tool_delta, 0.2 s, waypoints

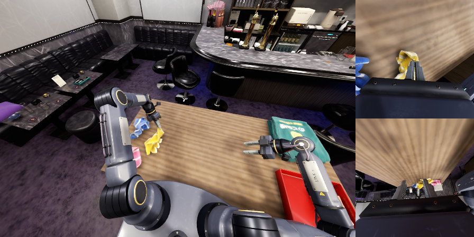R 385 614 302, -65 71 29, -41 0 -91, 44. L -139 707 520, 34 89 -31, 69 -46 -56, 3. Base. Camera 823, 0 76 65, 100 0 0

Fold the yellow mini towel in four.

R500500500500500500500 L493520468509501497502 B500500500
